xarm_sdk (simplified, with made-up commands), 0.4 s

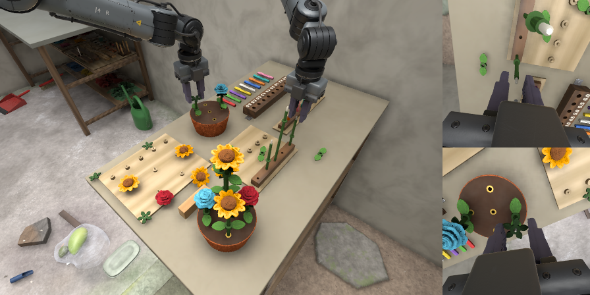R 43 -19 150, 1 1 -100, 23 -97 0, 36. L 252 240 157, 0 0 -100, -87 -50 0, 24. Base. Camera 723 -150 601, -67 22 -71, 32 95 -2
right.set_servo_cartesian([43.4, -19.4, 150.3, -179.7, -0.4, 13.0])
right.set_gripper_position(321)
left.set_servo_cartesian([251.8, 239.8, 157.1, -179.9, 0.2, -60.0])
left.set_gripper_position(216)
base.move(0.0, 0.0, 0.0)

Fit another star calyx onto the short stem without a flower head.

right.set_servo_cartesian([43.0, -19.8, 146.2, -179.8, -0.4, 13.0])
right.set_gripper_position(267)
left.set_servo_cartesian([251.1, 239.6, 97.2, -180.2, -0.1, -59.9])
base.move(-0.1, -0.1, 0.0)
